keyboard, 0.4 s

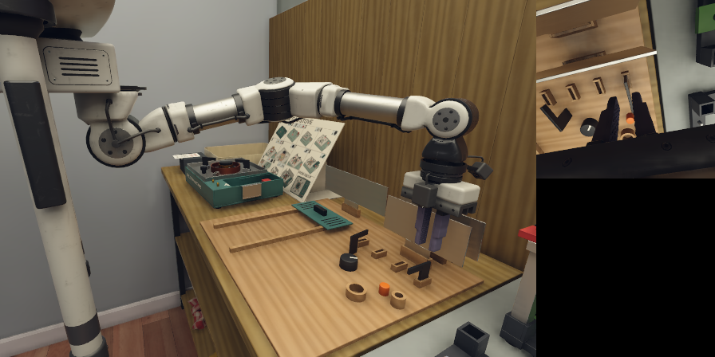R 299 266 483, -1 100 -1, 43 0 -90, 19. Base. Camera 1217, 0 29 96, 100 -1 0

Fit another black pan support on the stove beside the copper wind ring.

> d1 f14 s1
